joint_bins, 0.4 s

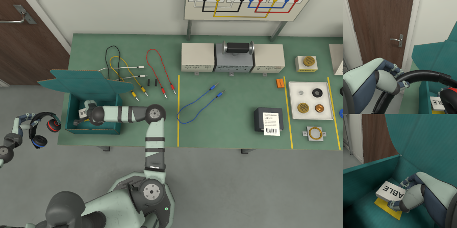R joints 98 31 88 104 64 28 -2, 557 -44 68, 7 41 -91, 98 -20 -2, 26, tips 11 11 104, 12 63 105, 5 38 52, -9 36 47. L joints 134 57 50 116 21 8 4, 563 142 205, 22 -80 -56, -96 -26 0, 12, tips 13 -24 104, 18 -47 105, 3 -48 105, -11 -47 102. Torso joints 668. Base. Camera 64 -295 1260, 25 -11 -96, -41 -91 0

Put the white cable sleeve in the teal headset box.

114 129 116 126 106 141 117 36 128 128 128 128 128 128 128 128 128 128 128 128 128 128 128 128 128 128 128 0 128 128 128 128 128 128 128 128 128 128 128 128 128 128 128 128
